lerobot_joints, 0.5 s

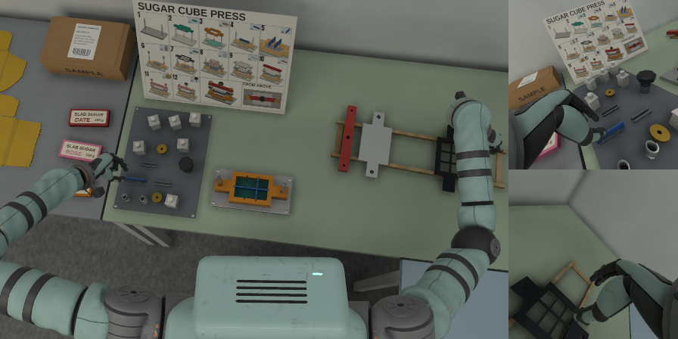R joints 41 51 -13 71 144 137 -137, 514 -537 119, 0 0 -100, -15 -99 0, 54, tips 13 6 105, 18 72 106, 4 73 105. L joints 35 94 -67 104 137 -17 -13, 416 387 66, -9 -42 -90, -99 10 5, 6, tips 13 -26 104, 13 -53 106, 6 -37 62. Torso joints 263. Base. Camera 83 21 1234, 29 1 -96, 4 -100 0
{"right_j1.pos": 40.7, "right_j2.pos": 50.7, "right_j3.pos": -13.1, "right_j4.pos": 71.5, "right_j5.pos": 143.8, "right_j6.pos": 136.9, "right_j7.pos": -137.2, "right_grip.pos": 67, "right_thumb_x.pos": 12.6, "right_thumb_y.pos": 6.2, "right_thumb_z.pos": 104.8, "right_index_x.pos": 17.5, "right_index_y.pos": 72.3, "right_index_z.pos": 105.6, "right_middle_x.pos": 3.7, "right_middle_y.pos": 72.9, "right_middle_z.pos": 105.2, "left_j1.pos": 35.3, "left_j2.pos": 94.3, "left_j3.pos": -66.9, "left_j4.pos": 103.7, "left_j5.pos": 136.9, "left_j6.pos": -16.8, "left_j7.pos": -13.1, "left_grip.pos": 8, "left_thumb_x.pos": 12.5, "left_thumb_y.pos": -25.6, "left_thumb_z.pos": 104.2, "left_index_x.pos": 13.0, "left_index_y.pos": -52.7, "left_index_z.pos": 105.6, "left_middle_x.pos": 5.6, "left_middle_y.pos": -36.6, "left_middle_z.pos": 62.3, "t1.pos": 263.1, "forward.pos": 0.0, "left.pos": 0.0, "turn_left.pos": 0.0}

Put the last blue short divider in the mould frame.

{"right_j1.pos": 40.8, "right_j2.pos": 51.2, "right_j3.pos": -13.3, "right_j4.pos": 72.0, "right_j5.pos": 143.8, "right_j6.pos": 137.6, "right_j7.pos": -137.5, "right_grip.pos": 67, "right_thumb_x.pos": 12.5, "right_thumb_y.pos": 5.9, "right_thumb_z.pos": 104.8, "right_index_x.pos": 17.5, "right_index_y.pos": 72.3, "right_index_z.pos": 105.7, "right_middle_x.pos": 3.7, "right_middle_y.pos": 73.0, "right_middle_z.pos": 105.2, "left_j1.pos": 34.3, "left_j2.pos": 92.4, "left_j3.pos": -67.3, "left_j4.pos": 102.1, "left_j5.pos": 137.9, "left_j6.pos": -15.5, "left_j7.pos": -16.5, "left_grip.pos": 8, "left_thumb_x.pos": 12.7, "left_thumb_y.pos": -25.9, "left_thumb_z.pos": 105.0, "left_index_x.pos": 12.9, "left_index_y.pos": -52.9, "left_index_z.pos": 105.6, "left_middle_x.pos": 5.6, "left_middle_y.pos": -36.3, "left_middle_z.pos": 61.5, "t1.pos": 260.8, "forward.pos": 0.2, "left.pos": -0.2, "turn_left.pos": 0.0}
